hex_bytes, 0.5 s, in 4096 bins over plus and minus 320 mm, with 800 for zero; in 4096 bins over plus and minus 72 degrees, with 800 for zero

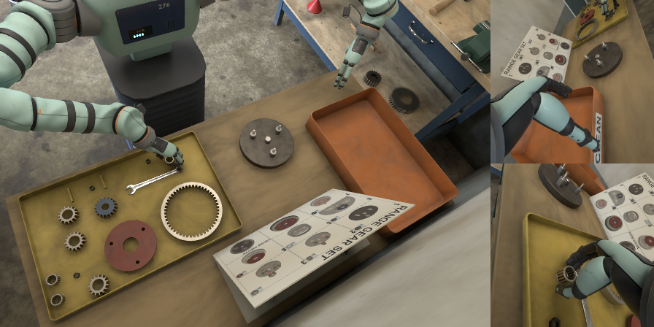R -124 866 406, 0 100 0, 96 0 -29, 34, tips 12 16 104, 20 63 105, 5 63 105. L 383 713 653, 0 100 0, 37 0 93, 81, tips 13 10 103, 18 -89 104, 3 -90 105. Base. Camera 890, 11 90 42, 99 -12 0

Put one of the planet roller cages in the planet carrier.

800800800800800800C7780181E8008007D78008007D1801800800800800800800000800800800800800800800800800800800800
